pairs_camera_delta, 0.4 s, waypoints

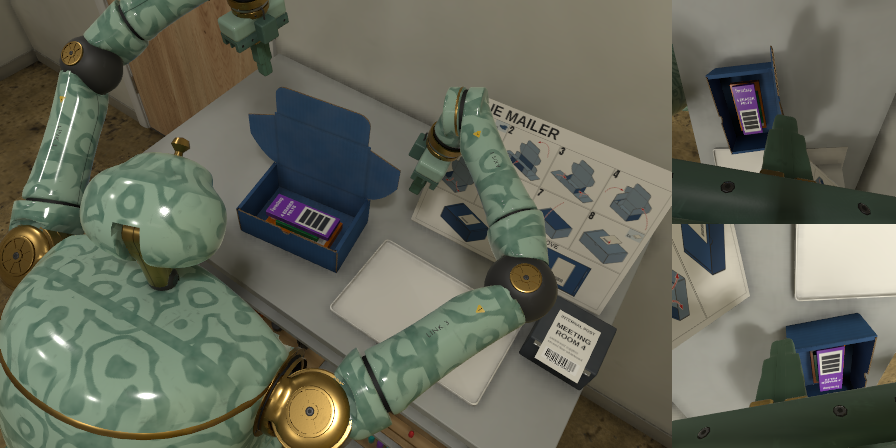R 153 -71 995, -24 50 83, -43 72 -55, 0. L -131 -289 967, 8 57 82, 71 -61 35, 0. Base. Camera 1701, 2 -61 -80

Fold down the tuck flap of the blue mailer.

R: position x=+0 y=+0 z=-1 rotation rx=+0.1 ry=+0.0 rz=+0.0 | L: position x=+66 y=+33 z=-15 rotation rx=+4.7 ry=+1.7 rz=+6.2 | base forward=+0 left=+0 turn_left=+0.0
